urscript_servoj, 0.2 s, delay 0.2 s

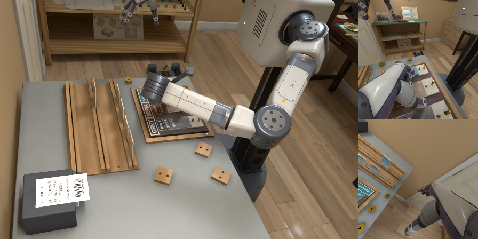R joints 92 41 -79 120 -118 92 -105, 520 -115 192, 0 0 -100, 100 0 0, 96, tips 15 -12 123, 21 106 124, 4 106 125, -13 107 122, -28 104 102. L joints 58 43 -63 87 118 -93 -38, 431 161 44, -60 0 -80, 1 100 -1, 41, tips 15 -9 125, 15 -86 126, 6 -44 68, -10 -41 61, -21 -40 55. Torso joints 637. Camera 799 936 731, -33 -67 -67, -94 29 17
servoj([1.6142, 0.7220, -1.3741, 2.0906, -2.0618, 1.6031, -1.8260]) # right
rq_move(0) # right
set_thumb([0.015, -0.012, 0.123]) # right
set_index([0.021, 0.106, 0.124]) # right
set_middle([0.004, 0.106, 0.125]) # right
set_ring([-0.013, 0.107, 0.122]) # right
set_little([-0.028, 0.104, 0.102]) # right
servoj([1.0174, 0.7591, -1.0962, 1.5217, 2.0565, -1.6156, -0.6607]) # left
rq_move(146) # left
set_thumb([0.015, -0.009, 0.125]) # left
set_index([0.015, -0.086, 0.126]) # left
set_middle([0.006, -0.044, 0.068]) # left
set_ring([-0.010, -0.041, 0.061]) # left
set_little([-0.021, -0.040, 0.055]) # left
set_torso([0.637])

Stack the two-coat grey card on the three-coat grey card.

servoj([1.0714, 0.9322, -1.0069, 1.6721, 1.9241, -1.4922, -0.8495]) # left
rq_move(142) # left
set_thumb([0.015, -0.008, 0.125]) # left
set_middle([0.006, -0.044, 0.074]) # left
set_ring([-0.010, -0.041, 0.066]) # left
set_little([-0.021, -0.039, 0.058]) # left
